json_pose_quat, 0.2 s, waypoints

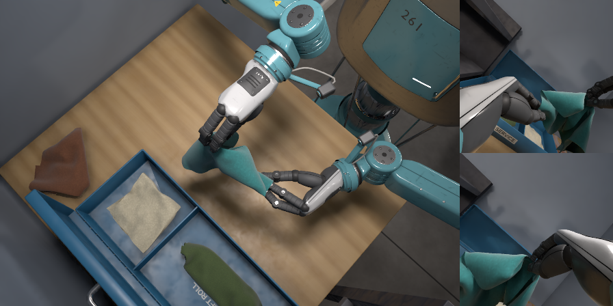R 547 -134 1175, 62 -3 -79, 79 -3 62, 1, tips 15 41 124, 21 58 125, 4 56 126. L 518 -38 1080, 45 -89 -4, -89 -44 -7, 0, tips 14 -39 125, 20 -50 126, 4 -49 126. Base. Camera 682 18 1773, -22 -20 -96, -69 72 1
{"right": {"position": [0.547, -0.134, 1.175], "rotation": [0.236, 0.681, 0.655, 0.226], "gripper": 0.001, "thumb": [0.015, 0.041, 0.124], "index": [0.021, 0.058, 0.125], "middle": [0.004, 0.056, 0.126]}, "left": {"position": [0.518, -0.038, 1.080], "rotation": [0.342, 0.599, -0.401, 0.603], "gripper": 0.000, "thumb": [0.014, -0.039, 0.125], "index": [0.020, -0.050, 0.126], "middle": [0.004, -0.049, 0.126]}, "base": [0.000, 0.000, 0.000]}

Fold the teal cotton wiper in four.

{"right": {"position": [0.549, -0.139, 1.166], "rotation": [0.232, 0.683, 0.657, 0.221], "gripper": 0.000, "thumb": [0.017, 0.058, 0.117], "index": [0.020, 0.048, 0.121], "middle": [0.005, 0.049, 0.122]}, "left": {"position": [0.512, -0.038, 1.082], "rotation": [0.367, 0.579, -0.448, 0.573], "thumb": [0.017, -0.060, 0.118], "index": [0.019, -0.038, 0.121], "middle": [0.005, -0.042, 0.122]}}
